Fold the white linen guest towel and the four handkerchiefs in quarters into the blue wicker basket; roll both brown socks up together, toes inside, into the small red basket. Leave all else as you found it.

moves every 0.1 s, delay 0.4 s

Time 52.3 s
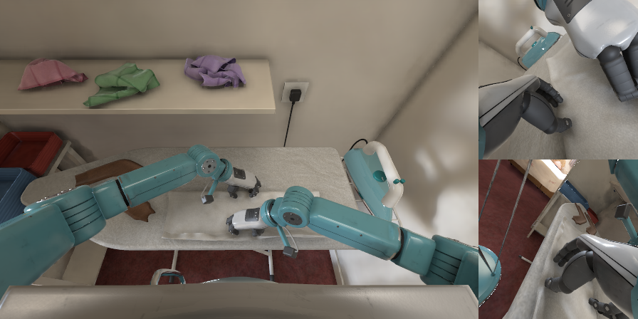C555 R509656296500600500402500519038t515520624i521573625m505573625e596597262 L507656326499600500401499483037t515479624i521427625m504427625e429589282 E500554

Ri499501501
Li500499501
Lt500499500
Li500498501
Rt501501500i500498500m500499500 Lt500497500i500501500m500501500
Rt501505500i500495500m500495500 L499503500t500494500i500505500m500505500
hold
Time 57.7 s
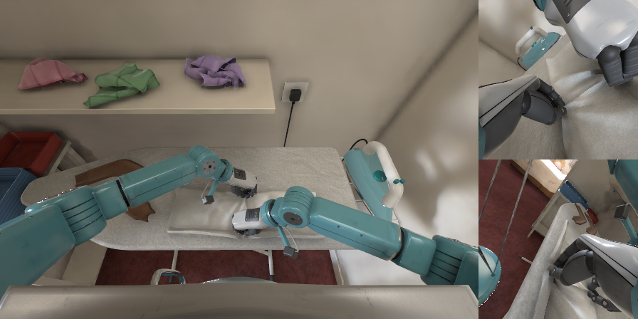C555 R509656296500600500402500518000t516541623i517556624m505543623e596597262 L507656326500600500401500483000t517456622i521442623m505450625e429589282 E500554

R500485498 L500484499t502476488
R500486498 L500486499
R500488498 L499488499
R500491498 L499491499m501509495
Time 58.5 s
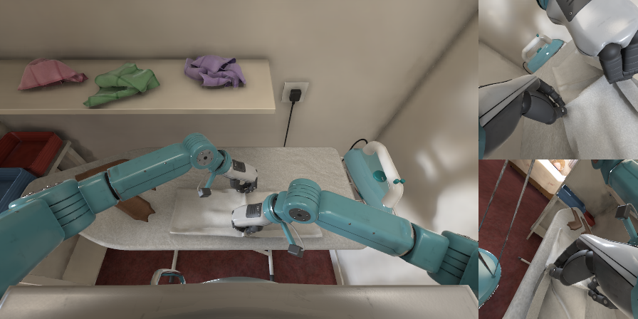C555 R509644294500600500402500519000t516541623i517556624m505541623e599595263 L507644325499600500401499483000t518455622i521442624m504452624e425586284 E500554

hold
R500497500500499500500 L500497500
R500493500 L501493500
R500489500 L500488501500499499500
R499485500 L500485501
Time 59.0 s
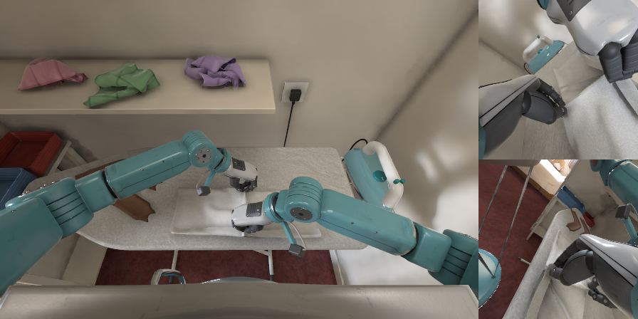C555 R509643294500600500402500519000t516541623i517556624m505541623e599594263 L507643325499600500401499483000t518455622i521442624m504452625e424586284 E500554

R499482500 L500482500500499500500
R500480500 L500479500
R500479500 L500478501500499500500
R500478500 L501479501
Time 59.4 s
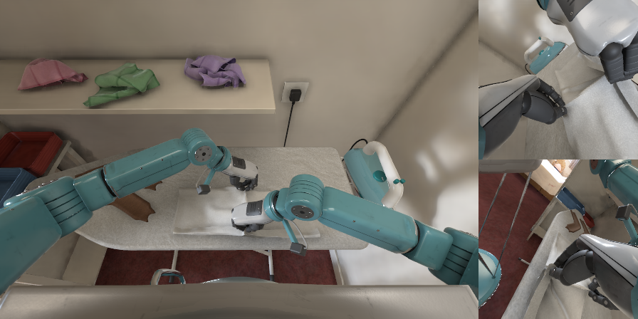C555 R509640294500600500402500518000t517541623i517556624m505541623e599594264 L507640325500600500401500483000t518455622i521442624m504452625e423585284 E500554

R500478500 L500479501500499500500
R500479500 L500478501
R500479500 L500479501500499500500
R500478501 L500479501500498500500
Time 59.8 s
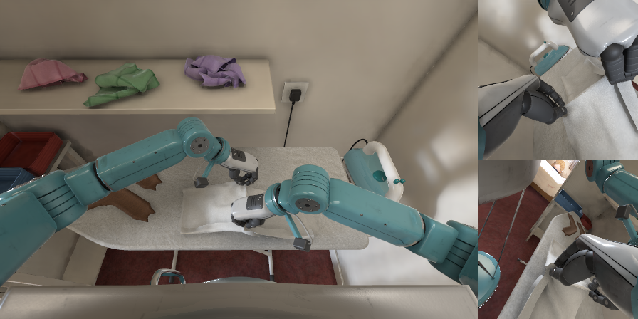C555 R509632294500600500402500518000t517541623i517556624m505541623e600592267 L507632325500600500402500482000t518455622i521442624m504452625e422583286 E500554

R500478501500499500500 L499478501500498499500
R500477500500499501500 L499477501500497499500
R501477501500499501500 L500476501500497499500
R502476501500499501500 L500476502500497498500
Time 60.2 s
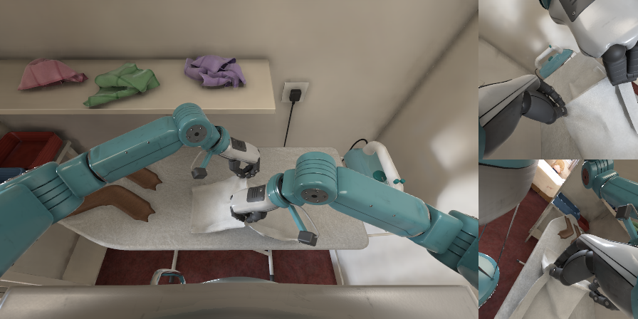C555 R509623294500600500402500518000t517541623i517556624m505541623e599590270 L507623325500600500402500481000t518455622i521442624m504452625e421580288 E500554

R502477501500499501500 L499477502501497498500
R502478501500499502500 L499478502501497499500
R502480501500499502500 L499479502500497499500
R503481502500499501500 L499481502500497499500
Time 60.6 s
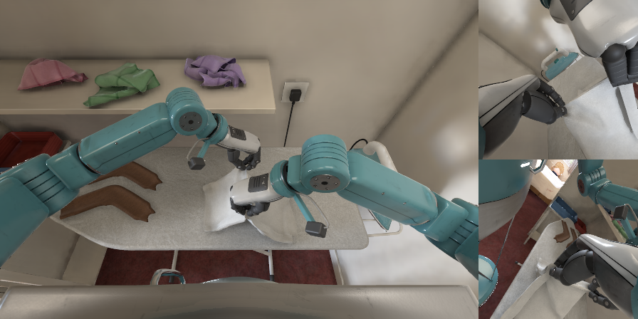C555 R509612295499600500401499516000t517541623i517556624m505541623e599587275 L507612325502600500403502476000t518455622i521442624m504452625e420577290 E500554

R503483501500499501500 L498484501500495499500
R503485501500498501500 L498485500501493498500e495494501
R504487502500498501500 L498487500501491498500
R506488502500498502500 L498488500500491499500
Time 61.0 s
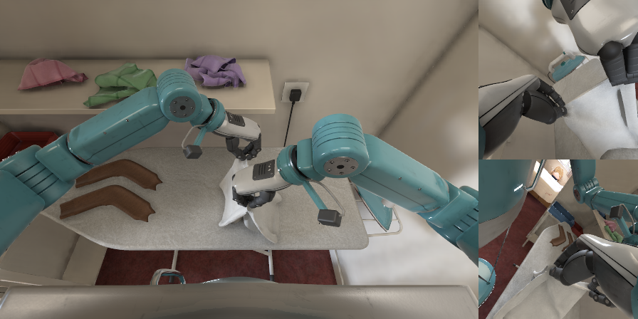C555 R510602295496600501401496515000t517541623i517556624m505541623e600583278 L507602326504600501404504472000t518455622i521442624m504452625e419574292 E500554

R507489502 L498489500500490499500
R508489503500499501500 L498489500501490499500
R508490502500498501500 L498490500501490499500
R508492502500498502500 L497491500501490499500
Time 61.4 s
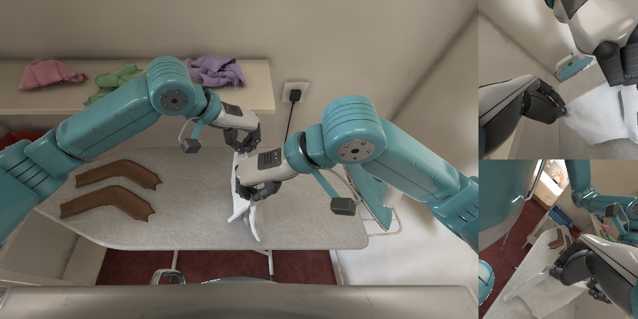C555 R511595296495600501401495512000t517542623i517556624m505541623e601580281 L506595326506600503407507463000t518455622i521442624m504452625e417571292 E500554

R508493503500498502500 L498493500501490499500
R508495503500498501500 L498495501500490499500
R508496503500498501500 L499496501500490499500
R508497503 L499496500501490499500
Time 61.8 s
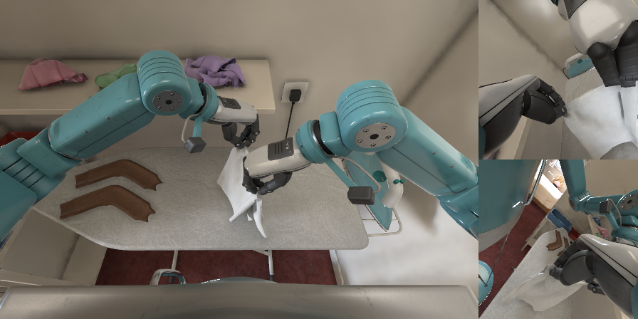C555 R515590297492600501401492510000t517542623i517556624m505541623e604577281 L505591326507600504414509449000t518455622i521442624m504452625e416571292 E500554

R508497503500499501500 L499497500502490499500
R508497504500498501500 L499497500501490499500
R508498504499498501500 L498497500501490500500
R508498505499498501500 L498498500501490500500
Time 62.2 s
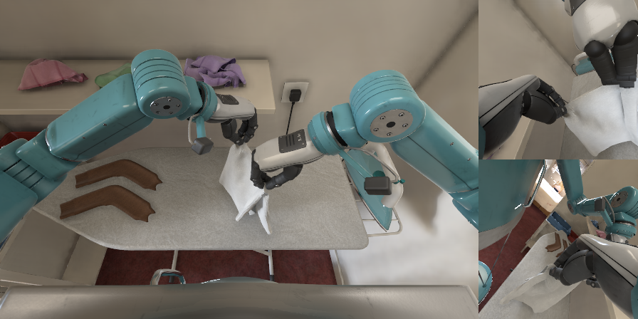C555 R518588298490599501401490506000t517542623i517556624m505541623e607576279 L505588326509599506423510437000t518455622i521442624m504452625e417571292 E500554

R508499505500499501500 L499498500501490500500
R508499504500499501500 L499498500501490499500
R508499504500498501500 L499499500501491499500
R507500504 L499500500501492500500
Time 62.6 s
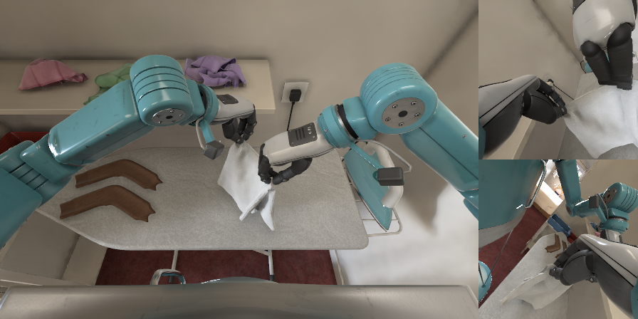C555 R521586300488599501401488504000t517542623i517556624m505542623e609574278 L504586326509599509433513427000t518455622i521442624m504453625e418572292 E500554

R505501503 L499500500501494500500
R504501502500500500500 L499501500500496500500
R503501501 L499501500500498501500
hold
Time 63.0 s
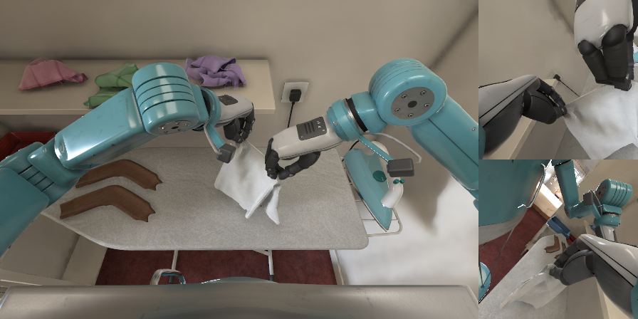C555 R524586303486599501401486501000t517542622i517557624m505542623e612573277 L504586326509599512445515418000t518455622i521442624m504453625e421574293 E500554

hold
hold
hold
hold
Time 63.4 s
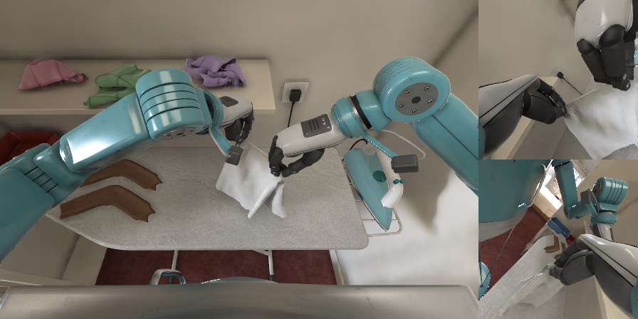C555 R525586304485599501401485500000t517542622i517557624m505542623e612573276 L504586325509599513450515415000t518455622i521442624m504453625e422574293 E500554

hold
hold
hold
hold
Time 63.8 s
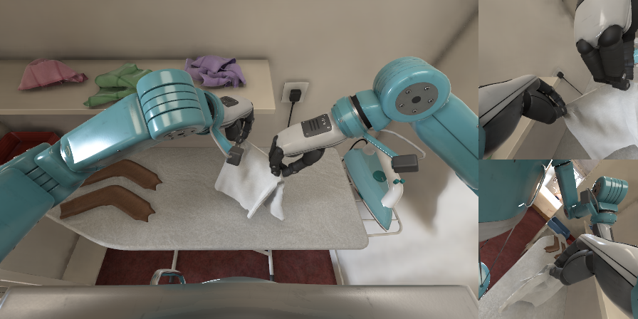C555 R525586304485599501401485500000t517542622i517557624m505542623e613573276 L504586325508599513450516415000t518455622i521442624m504453625e422574293 E500554

hold
hold
hold
hold
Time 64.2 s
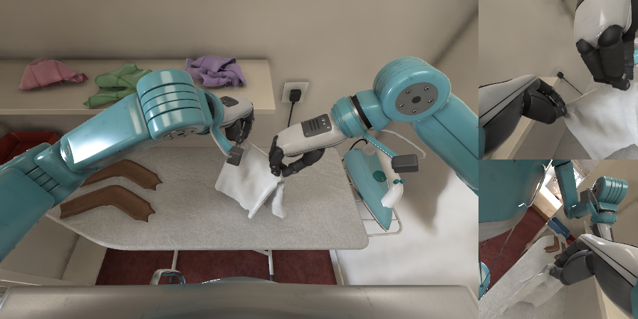C555 R525586304485599501401485500000t517542622i517557624m505542623e613573276 L504586325508599513450516415000t518455622i521442624m504453625e422574293 E500554

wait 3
B500506504
B499516511
R498500499499500499500 B497528519
R496500499 B496539527
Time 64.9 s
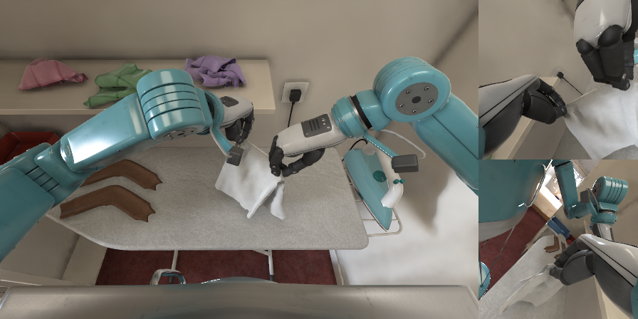C555 R525586304485599501401485500000t517542622i517557624m505542623e612573276 L504586325508599513450516415000t518455622i521442624m504453625e422574293 E500554

B495548534
B494555538
B493560541
B492562543
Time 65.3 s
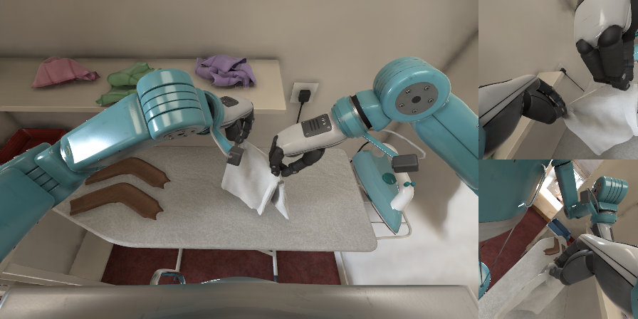C555 R525586304485599500401485500000t517542622i517557624m505542623e611573276 L504586325508599513450515415000t518455622i521442624m504453625e421574293 E500554

B493561543
B493558540
B494553537
B495545532
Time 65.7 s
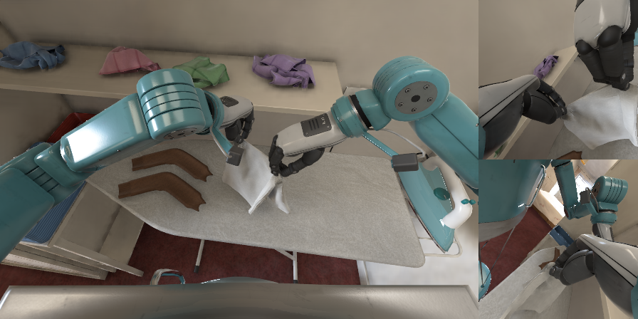C555 R525586304485599500401485500000t517542622i517557624m505542623e607573277 L504586325508599513450515415000t518455622i521442624m504453625e417574291 E500554

B496536525
B497525518
B499514510
Ri503481492 B501506505
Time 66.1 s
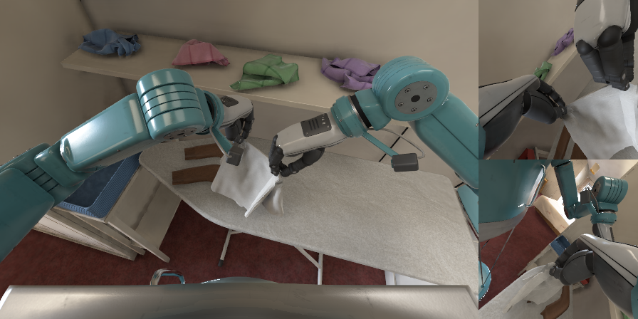C555 R525586304485599500401485500000t517542622i517557624m505542623e613573276 L504586325509599513450516415000t518455622i521442624m504453625e423574293 E500554

B506507508
B513516518
B519528528
B525537536
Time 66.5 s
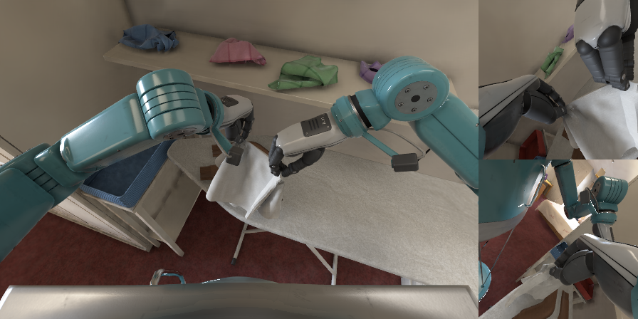C555 R526585304486599500401486500000t517543622i517557624m505542624e613573277 L504585325509599513450516415000t518455622i521442624m504453625e423574293 E500554

B529544543
B532549548
B533551551
B534552552
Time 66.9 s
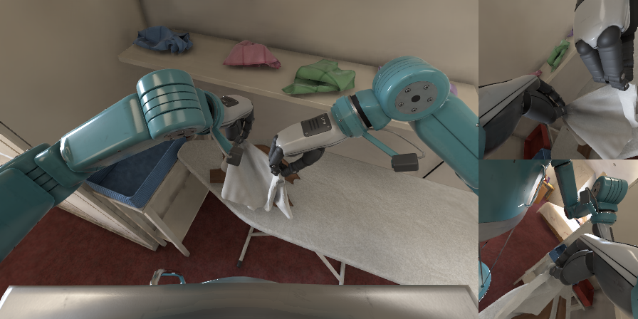C555 R525586304485599500401485500000t517543622i516557625m505542623e611573277 L504585325508599513450516415000t518455622i521442624m504453625e421574293 E500554

B533551552
B532549549
B529544544
B525537537
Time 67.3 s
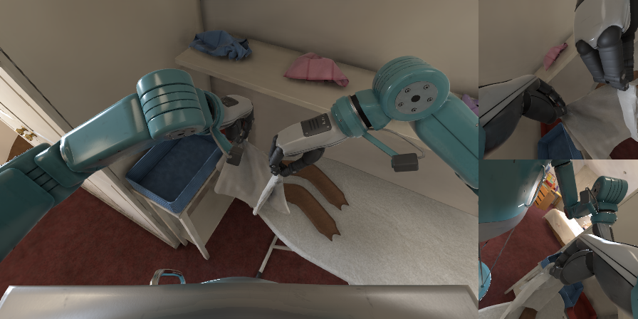C555 R525586304485599500401485500000t517543622i516557625m505542623e608573280 L504585325508599513450516415000t518455622i521442624m504453625e417574293 E500554

B519529530
B513520521
B507510511
hold
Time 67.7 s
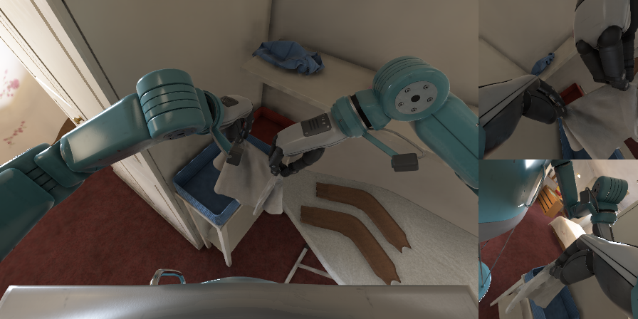C555 R525586304485599500401485500000t517543622i516557625m505542623e613573276 L504586325509599513450516415000t518455622i521442624m504453625e423574292 E500554

hold
hold
hold
hold
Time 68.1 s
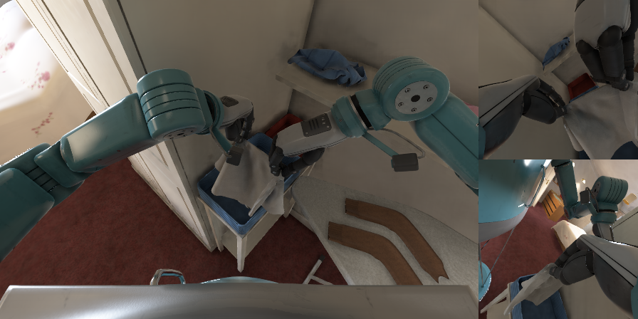C555 R526586304486599500401486500000t517543622i516557625m505542623e613573276 L504586325509599513450516415000t518455622i521442624m504453625e423574292 E500554

hold
hold
R500500500500500500500 L500500500500500500500
hold
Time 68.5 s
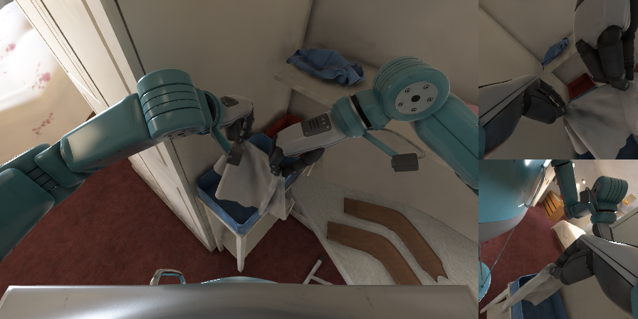C555 R525585304485599500401485500000t517543622i516557625m505542623e612573276 L504586325508599513450516415000t518455622i521442624m504453625e422574293 E500554

hold
hold
hold
hold
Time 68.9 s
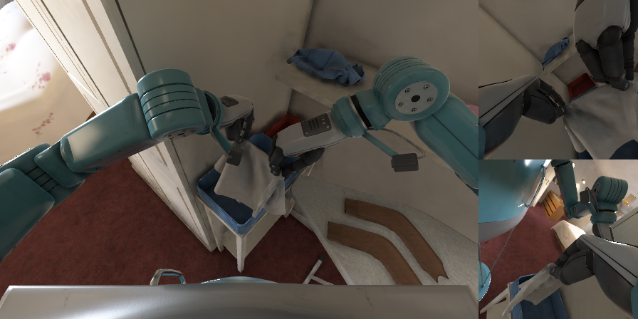C555 R525586304485599500401485500000t517543622i516557625m505542623e612573276 L504586325508599513450516415000t518455622i521442624m504453625e422574293 E500554

hold
hold
hold
hold
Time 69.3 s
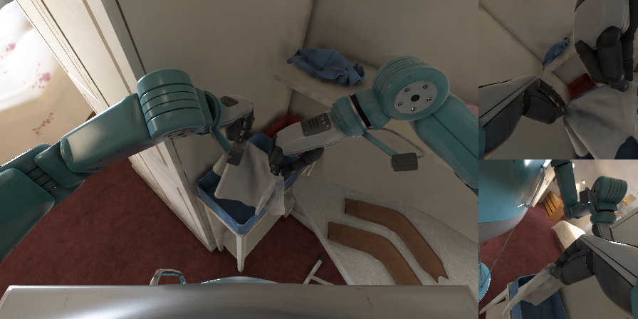C555 R525585304485599500401485500000t517543622i516557625m505542623e612573276 L504585325509599513450516415000t518455622i521442624m504453625e422574293 E500554

hold
hold
hold
hold
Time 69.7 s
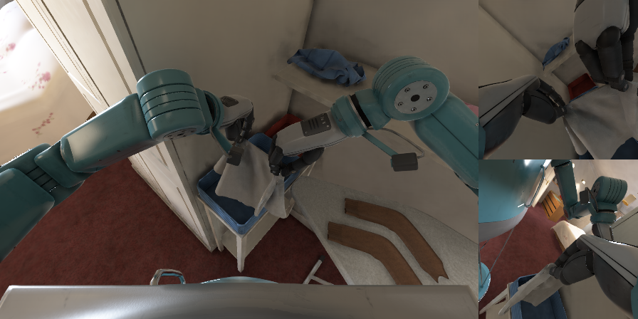C555 R525585304485599500401485500000t517543622i516557625m505542623e612573276 L504585325509599513450516415000t518455622i521442624m504453625e422574293 E500554

hold
hold
hold
hold
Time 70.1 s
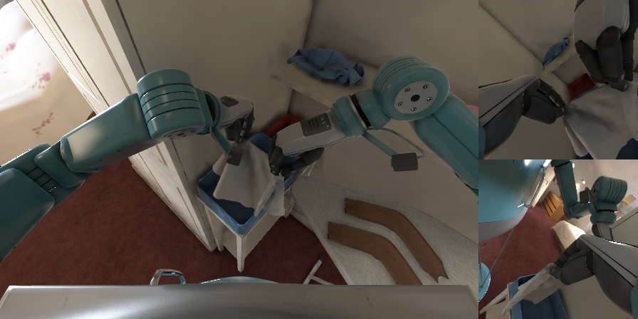C555 R525585304485599500401485500000t517543622i516557625m505542623e612573276 L504585325509599513450516415000t518455622i521442624m504453625e422574293 E500554

hold
hold
hold
hold
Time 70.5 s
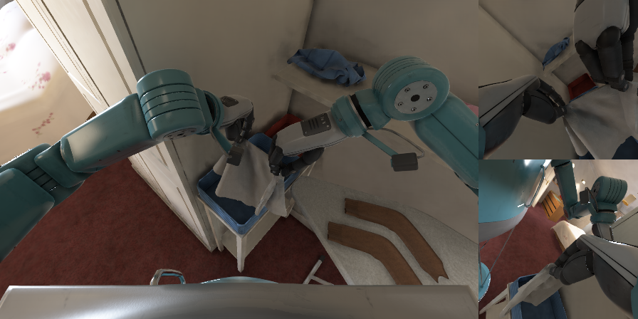C555 R525585304485599500401485500000t517543622i516557625m505542623e612573276 L504585325509599513450516415000t518455622i521442624m504453625e422574293 E500554

hold
hold
hold
hold
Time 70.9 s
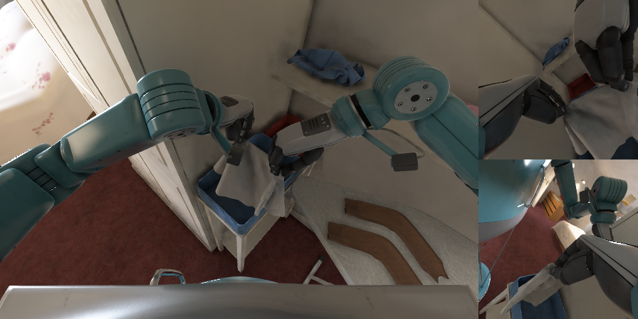C555 R525585304485599500401485500000t517543622i516557625m505542623e612573276 L504585325509599513450516415000t518455622i521442624m504453625e422574293 E500554

hold
hold
hold
hold
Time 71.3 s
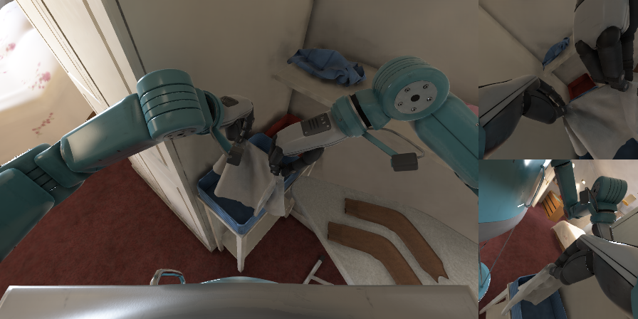C555 R525585304485599500401485500000t517543622i516557625m505542623e612573276 L504585325509599513450516415000t518455622i521442624m504453625e422574293 E500554

hold
hold
hold
hold
hold
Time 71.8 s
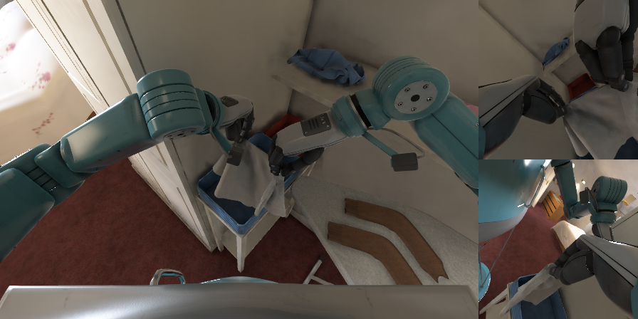C555 R525585304485599500401485500000t517543622i516557625m505542623e612573276 L504585325509599513450516415000t518455622i521442624m504453625e422574293 E500554

hold
hold
hold
hold
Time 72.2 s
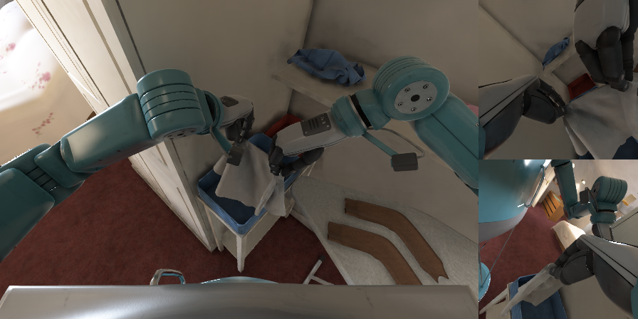C555 R525585304485599500401485500000t517543622i516557625m505542623e612573276 L504585325509599513450516415000t518455622i521442624m504453625e422574293 E500554

hold
hold
hold
hold
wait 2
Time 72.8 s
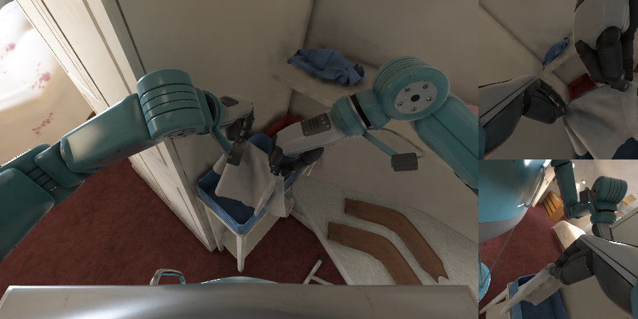C555 R525585304485599500401485500000t517543622i516557625m505542623e612573276 L504585325509599513450516415000t518455622i521442624m504453625e422574293 E500554

hold
R498500499 L497500499
R494500498500500499500 L493500499499500501500
R490501497 L489501498
R486501497500500498500 L486501497498500501500
R483501496 L483501497498499502500
